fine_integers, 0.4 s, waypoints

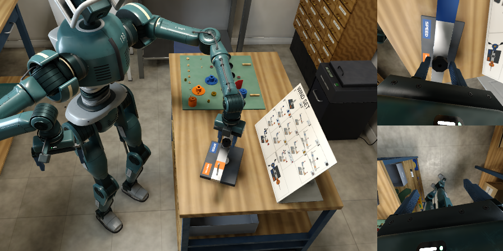R 258 -386 300, 0 -1 -100, -62 -78 1, 110. L 580 125 152, 1 -1 -100, 97 23 1, 46. Base. Camera 927 -685 1182, -37 56 -74, 81 58 4
25755,-38647,30023,29588,-10338,72,11000,58036,12464,15250,19441,24501,4,4622,0,0,0

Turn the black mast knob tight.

25781,-38650,30025,29664,-10313,132,11000,58040,12511,15199,16900,26326,42,4622,-29,12,2
